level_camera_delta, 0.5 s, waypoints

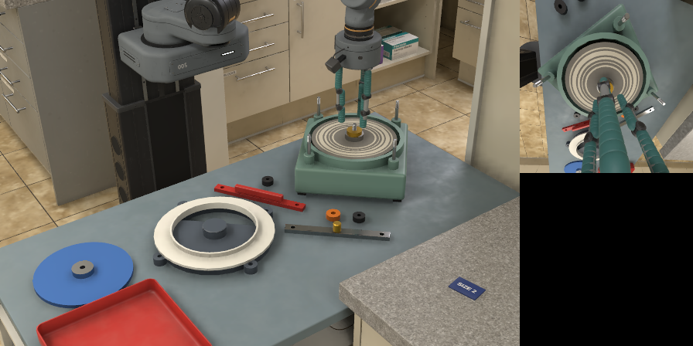R 194 843 1589, -1 100 0, 100 1 -1, 46. Base. Camera 993, -2 53 85, 100 3 0

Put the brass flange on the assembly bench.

R499528500500500500500
